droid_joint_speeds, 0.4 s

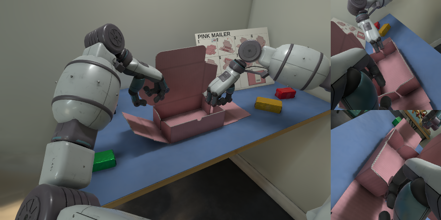R joints 97 33 -62 83 89 -72 -60, 827 -65 41, 22 -3 -98, -12 99 -6, 0, tips 24 25 133, 30 42 106, 6 44 104. L joints 85 39 -29 90 86 -95 -44, 773 233 142, 1 -1 -100, -19 98 -1, 12, tips 24 -35 133, 26 -81 135, 9 -54 93. Torso joints 361. Base. Camera 128 387 541, 80 -26 -54, -31 -95 0

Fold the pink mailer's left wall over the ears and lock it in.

[0.00, 0.00, 0.00, 0.00, 0.00, 0.00, 0.00, 1.00, 0.000, 0.000, 0.000, -0.006, -0.022, -0.015, 0.010, -0.019, -0.023, 0.00, 0.00, 0.00, 0.00, 0.00, 0.00, 0.00, 0.86, 0.000, 0.011, 0.015, -0.005, -0.015, 0.020, 0.000, 0.000, 0.000, 0.000, 0.000, 0.000, 0.000]
